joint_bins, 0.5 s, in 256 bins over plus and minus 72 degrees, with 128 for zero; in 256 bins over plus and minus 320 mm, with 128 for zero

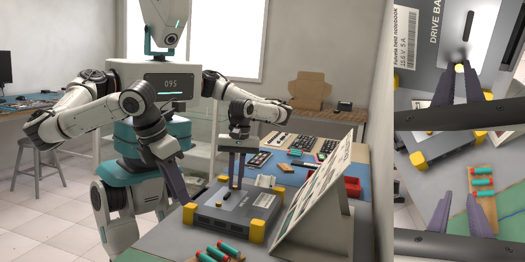R joints 68 43 -47 82 -91 98 -49, 541 -216 151, 5 42 -91, 99 -12 0, 28. L joints 70 32 -74 114 -104 101 35, 390 108 58, 0 0 -100, -67 -74 0, 16. Torso joints 327. Base. Camera 1172 -663 492, -77 59 -23, 60 80 5

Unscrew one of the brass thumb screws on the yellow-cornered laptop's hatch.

128 128 128 128 128 128 128 56 130 129 127 128 129 127 233 0 128 128 128 128
